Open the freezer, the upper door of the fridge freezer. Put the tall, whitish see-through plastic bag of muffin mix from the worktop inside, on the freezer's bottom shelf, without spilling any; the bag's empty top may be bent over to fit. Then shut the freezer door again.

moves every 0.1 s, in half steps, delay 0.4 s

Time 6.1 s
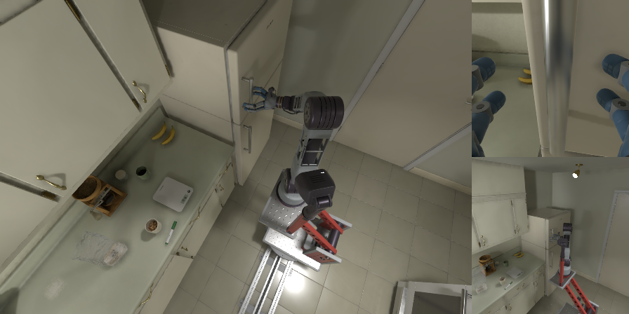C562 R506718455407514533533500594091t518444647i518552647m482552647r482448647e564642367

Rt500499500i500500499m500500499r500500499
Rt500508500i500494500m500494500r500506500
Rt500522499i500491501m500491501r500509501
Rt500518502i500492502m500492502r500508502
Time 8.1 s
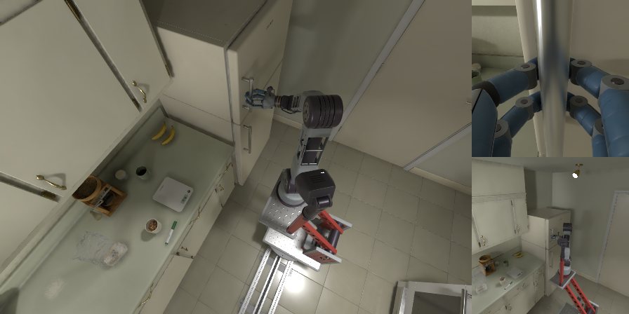C562 R507718455406514532533500594000t518493646i518508646m482510647r482493646e564642368

R610506468497492493500t500503498r500511495
R607506474497492493500t500502499i500498499r500505498
R608504480499492496500t500501500i500499500r500502499
R608504482t500501500i500501500r500501500
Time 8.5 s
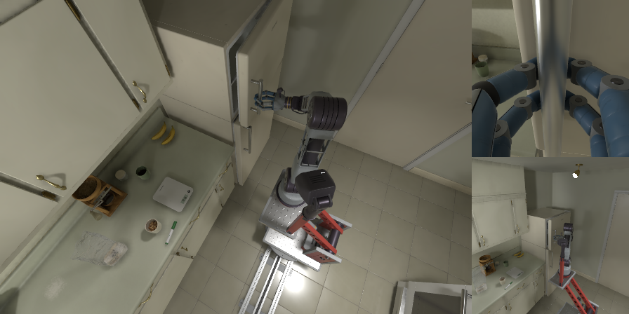C562 R524718450406517528529500596000t518493646i518506646m482505646r482493646e568642365

R611504487
R611504491
R610506495i500499500m500493497r500502499
R609504499498500500500
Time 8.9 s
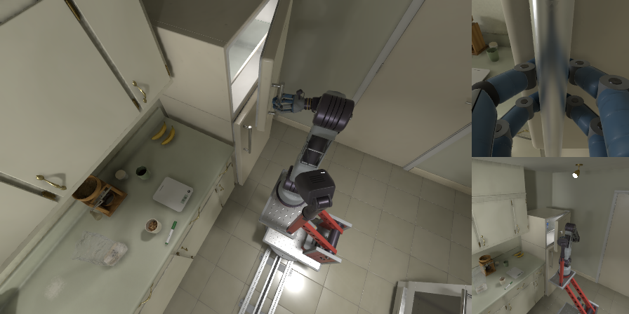C562 R548719445405520524524500597000t518493646i518507646m482505646r482492646e575643368

R609504505
R608504509500504498500
R607504513500506500500
R607502516500510500500
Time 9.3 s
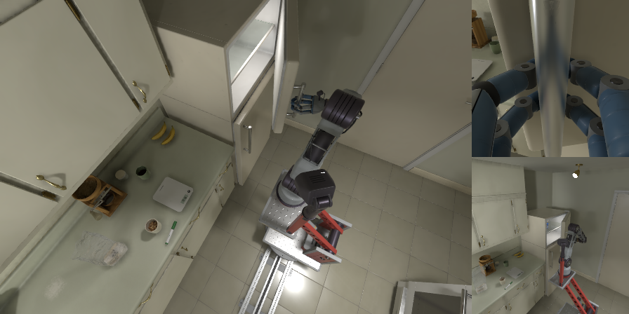C562 R571720444405520524524500597000t518493646i518508646m482504646r482491647e586646373

R606502520500512500500
R604500524500514500500
R605500530500516500500
R604500532500516500500
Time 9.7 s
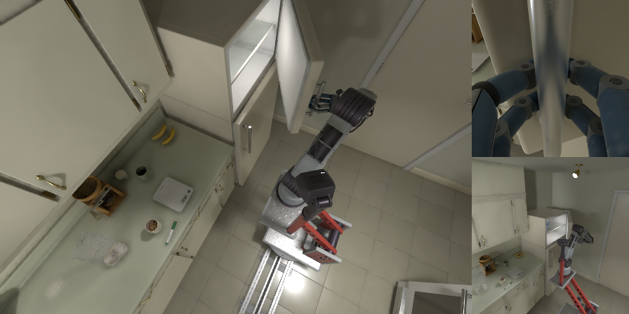C562 R592721446406520527527500596000t518493646i518507646m482504646r482491647e595650377

R602502536500516500500t500502499
R599502542500516500500t500503498
R598500546500516500500t500504498
R598500549500516500500t500505497
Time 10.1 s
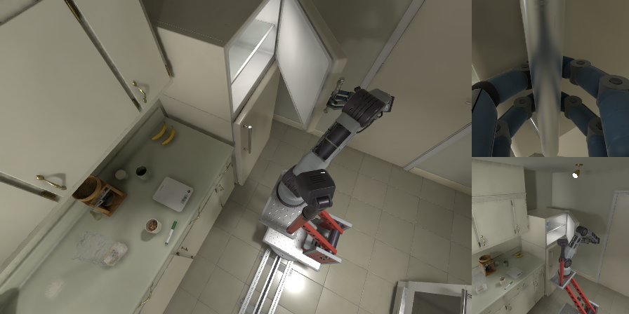C562 R618721454410520537538500592000t518493646i518507646m482504646r482491647e610658382

R595500551500518500500t500505498
R593500555500518500500
R590500556500516500500t500504499
R590502558502516500500t500503500i500498499
